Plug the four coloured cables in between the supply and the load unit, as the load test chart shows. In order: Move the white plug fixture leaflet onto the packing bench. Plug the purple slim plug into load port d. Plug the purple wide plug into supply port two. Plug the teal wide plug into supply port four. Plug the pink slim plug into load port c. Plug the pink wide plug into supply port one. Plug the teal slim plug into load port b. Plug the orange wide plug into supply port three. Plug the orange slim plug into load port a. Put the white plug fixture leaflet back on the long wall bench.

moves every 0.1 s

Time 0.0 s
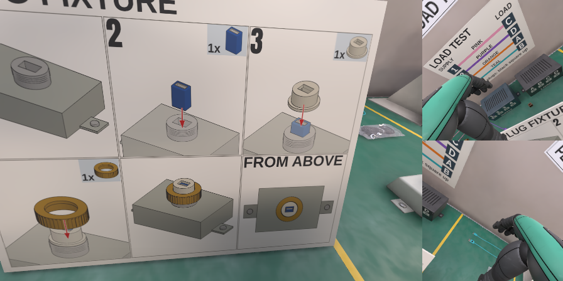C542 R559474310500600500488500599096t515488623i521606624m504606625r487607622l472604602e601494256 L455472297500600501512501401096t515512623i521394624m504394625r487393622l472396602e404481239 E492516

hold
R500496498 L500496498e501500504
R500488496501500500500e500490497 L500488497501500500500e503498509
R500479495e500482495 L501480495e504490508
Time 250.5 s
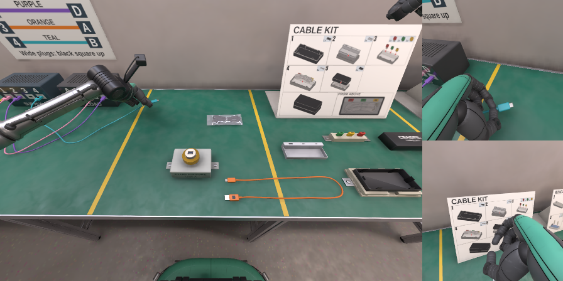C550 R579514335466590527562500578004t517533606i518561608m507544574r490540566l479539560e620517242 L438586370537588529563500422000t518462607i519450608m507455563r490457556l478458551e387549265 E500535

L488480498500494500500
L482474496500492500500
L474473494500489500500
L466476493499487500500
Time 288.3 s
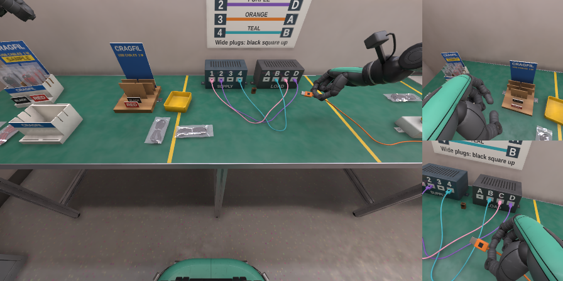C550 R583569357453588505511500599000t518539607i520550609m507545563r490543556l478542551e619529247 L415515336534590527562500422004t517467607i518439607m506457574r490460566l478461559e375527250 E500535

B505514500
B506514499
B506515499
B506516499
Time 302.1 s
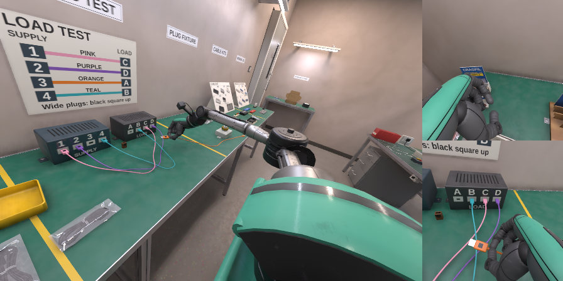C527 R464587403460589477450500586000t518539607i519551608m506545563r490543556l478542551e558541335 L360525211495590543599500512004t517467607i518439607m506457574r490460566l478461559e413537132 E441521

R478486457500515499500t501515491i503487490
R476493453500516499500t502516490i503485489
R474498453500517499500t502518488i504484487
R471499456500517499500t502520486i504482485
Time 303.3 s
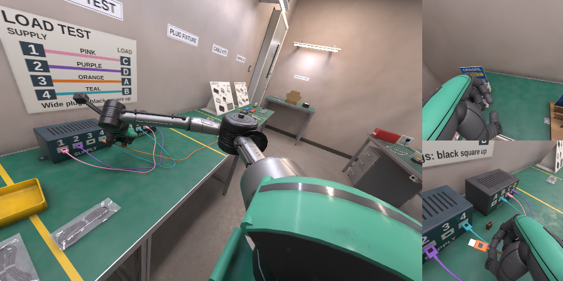C527 R419587370459591507517500599000t518539607i519551608m506545563r490543556l478542551e521540339 L361524211495590543599500512004t517467607i518439607m506457574r490460566l478461559e413537132 E441521

R476519504500507500500
R482514505501504500500
R488507505m500501500
R493502504
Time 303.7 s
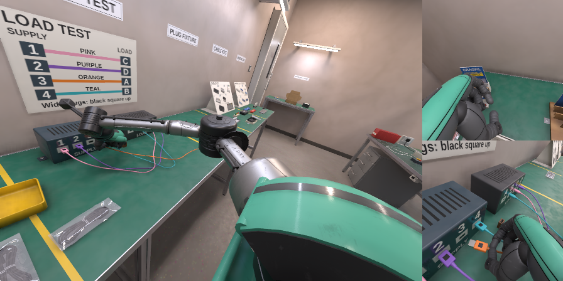C527 R411594371460591510524499597000t518539607i519550608m506545563r490543556l478542551e509542336 L361525211495590543599500512004t517467607i518439607m506457574r490460566l478461559e413537132 E441521

R497500502t502516490i503485489m500501499
Rt501511493i502489492r500501499
Rt501510494i502491493
hold
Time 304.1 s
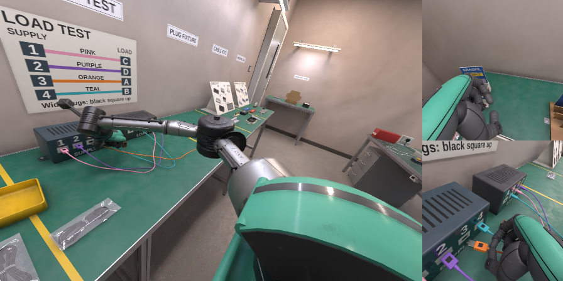C527 R410594372460591510524499597000t518539607i520551608m506546562r490544555l478542551e508542335 L361524211495590543599500512004t517467607i518439607m506457574r490460566l478461559e413537132 E441521

hold
Rr499500500
hold
hold
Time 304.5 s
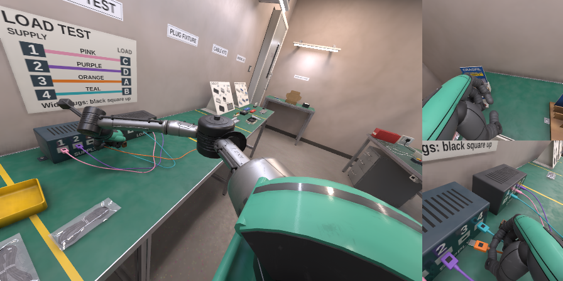C527 R410594372460591510524499597000t518539607i519551608m506546562r490544555l478542550e508542335 L361525211495590543599500512004t517467607i518439607m506457574r490460566l478461559e413537132 E441521

hold
R497500502500501502500
R494500504500501503500
R494500504500500503500
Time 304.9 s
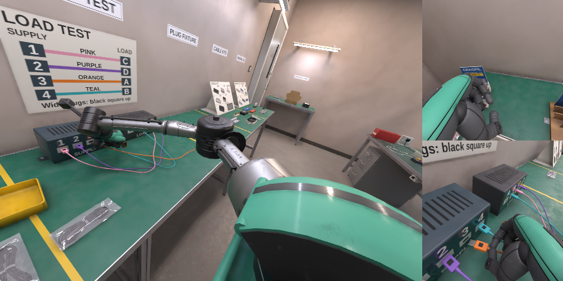C527 R409594373458590511524500597000t518539607i519551608m506546562r489544555l478542551e508543335 L361525211495590543599500512004t517467607i518439607m506457574r490460566l478461559e413537132 E441521

R495499503
R496499502500501501500
R496499500500503500500
R496499499500507500500
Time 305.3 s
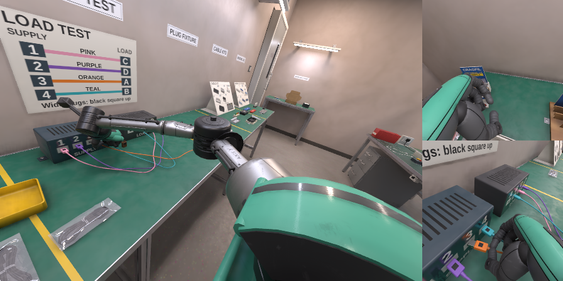C527 R407594374457589511526500597000t518539607i519551608m506546562r489544555l478542551e506543334 L361524211495590543599500512004t517467607i518439607m506457574r490460566l478461559e413537132 E441521

R497499497501510500500e486497494
R497499496501511500500i502489493m500499501
R496499496500511500500t502513492i503487491
R496500496500511500500t502514491i503486490
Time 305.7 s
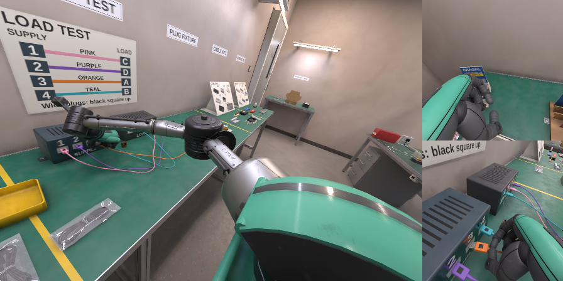C527 R406594373459589518540500592000t518539607i520551608m506545563r489544555l478542551e500543332 L361525211495590543599500512004t517467607i518439607m506457574r490460566l478461559e413537132 E441521

R495500496500511500500t502516489i503484488
R495500496500511500500t503518488i504483487
R494500496500510500500t503519487i504481486
R495500498500507500500
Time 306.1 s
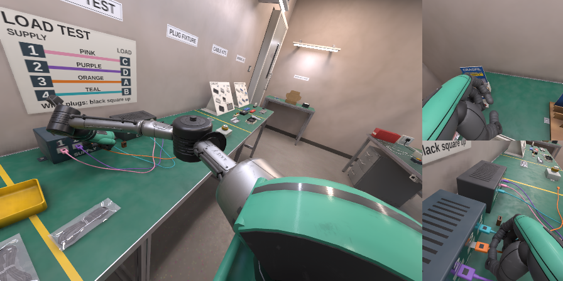C527 R405594372462589524554500584000t518540607i519551608m506545563r489544555l478542551e493544328 L361525211495590543599500512004t517467607i518439607m506457574r490460566l478461559e413537132 E441521

hold
hold
Ri504482485
hold
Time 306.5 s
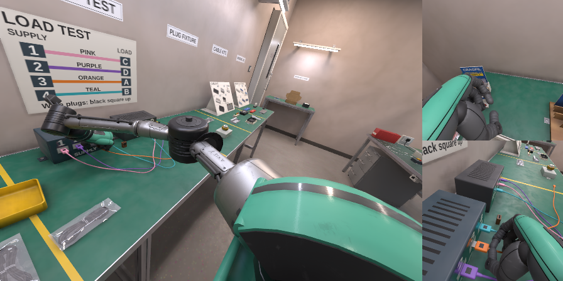C527 R404594371463589525556500583000t518540607i519551608m506545563r489544555l478542551e492544328 L361525211495590543599500512004t517467607i518439607m506457574r490460566l478461559e413537132 E441521

R497500501500500501500
R495500502501501501500
R494500503501502502500
R493501503501502502500
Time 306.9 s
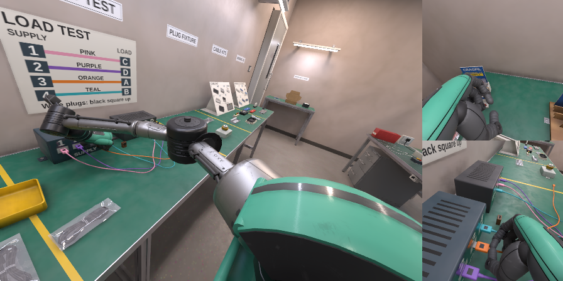C527 R403594372462589526558500582000t518540607i519551608m506545563r489544555l478542551e491544327 L361524211495590543599500512004t517467607i518439607m506457574r490460566l478461559e413537132 E441521

R492501503
R491501504501500501500i504482486
hold
hold
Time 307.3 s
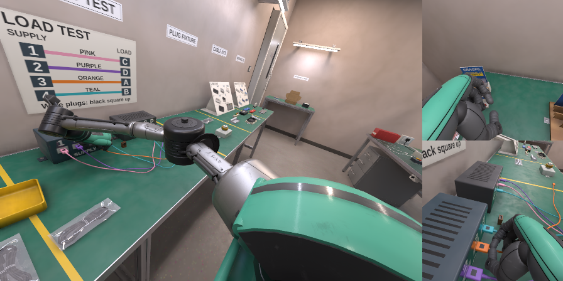C527 R402594372461588528558500581000t518540606i519551608m506545563r489544555l478542551e489545326 L361524211495590543599500512004t517467607i518439607m506457574r490460566l478461559e412537132 E441521

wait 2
R495500502t503517489i504484488m500500501r500499501l500500501
R496500502t501508494i501494494m500498503r500500503l501499503
R497500502t500497499i499506499m500499506r500498508l501498507
R499500501t500494500i499510500m500499510r500498506l501498507
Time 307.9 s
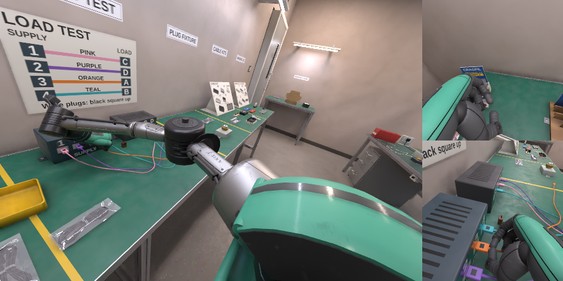C527 R402594372461588528558500581000t518539606i520552607m506543566r490543559l479541554e490545327 L361525211495590543599500512004t517467607i518439607m506457574r490460566l478461559e413537132 E441521

R500499501t500492501i498510501
R502498501t500493502i498509502r500500502l500499503
R503494499t501494502i499504501r500500502
R504489498t501496501i500499500
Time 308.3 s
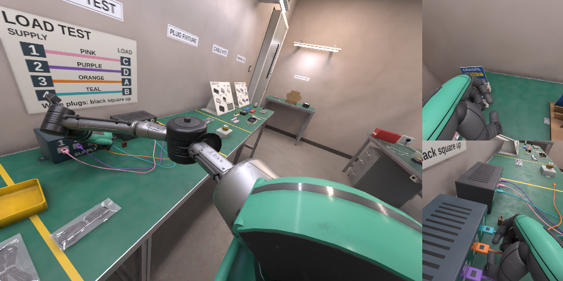C527 R403593372461588528558501581006t517532607i518563608m506543574r490541564l478539559e491544327 L361525211495590543599500512004t517467607i518439607m506457574r490460566l478461559e413537132 E441521

R508483495t501500500r500500502e509489506
R513477493t500502500r500499501
R519471491499497499500r500499501
R523467489499493499500
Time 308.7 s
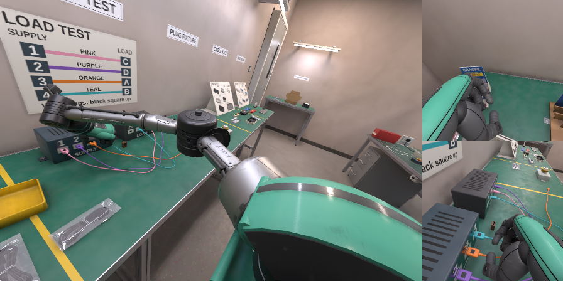C527 R408584369461588527557500582005t518532607i518561608m506543574r490540566l478539560e498539331 L361525211495590543599500512004t517467607i518439607m506457574r490460566l478461559e413537132 E441521

R524464488499489499500
R524464488499486499500
R524463489499483499500e541487512
R524463490500482499500e541487509
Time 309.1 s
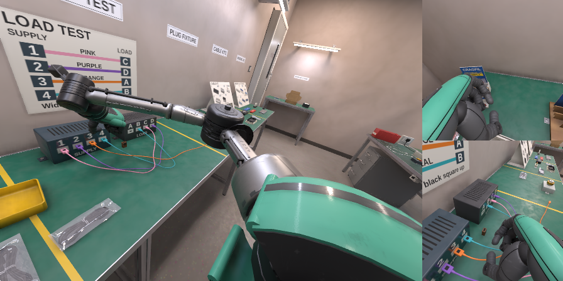C527 R418569364457588519540501591005t517532607i518561608m506543574r490540566l478539560e513534337 L361525211495590543599500512004t517467607i518439607m506457574r490460566l478461559e413537132 E441521

R523463490500481499500e538488506
R523462490499481499500
R523464490499482499500
R523463490499482499500
